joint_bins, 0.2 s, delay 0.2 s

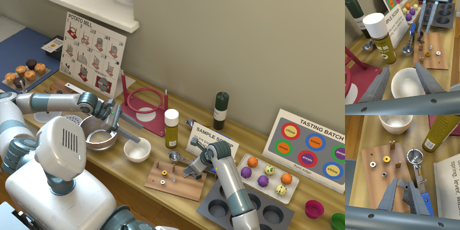R joints 49 35 -48 112 -105 88 -25, 559 -84 75, 4 49 -87, 100 -7 1, 28. L joints 48 65 -56 132 -108 47 3, 535 175 142, 40 -65 -64, -85 -53 0, 68. Torso joints 762. Base. Camera -191 -546 1317, 56 41 -72, 60 -80 1

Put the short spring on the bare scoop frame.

121 127 126 135 117 126 141 56 128 128 128 128 128 128 128 135 128 128 128 128
